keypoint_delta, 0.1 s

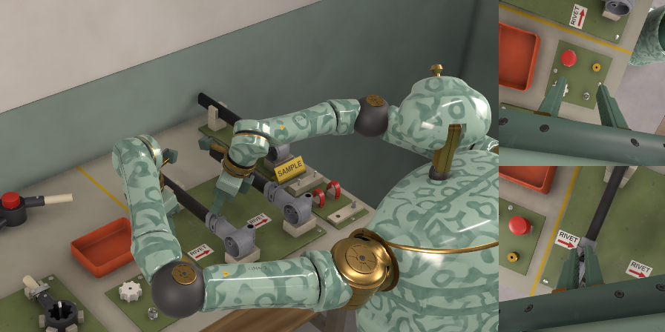R -18 1138 1417, -32 94 8, 24 0 97, 9. L -126 1074 1259, 18 97 19, 73 0 -68, 45. Base. Camera 1249, 3 59 81, 100 -5 0

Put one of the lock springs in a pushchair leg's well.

R500504502503501506499501488 L500500500 B500500500
